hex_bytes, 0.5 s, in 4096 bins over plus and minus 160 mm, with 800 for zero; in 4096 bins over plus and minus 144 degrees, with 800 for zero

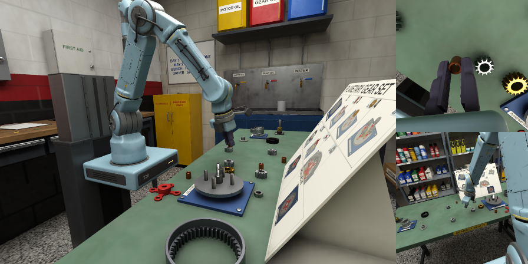R 113 182 695, 25 96 15, 49 0 -87, 14. Camera 256, -1 20 98, 100 3 0

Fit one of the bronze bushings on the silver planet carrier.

499BAC5AF7E5802853FFA
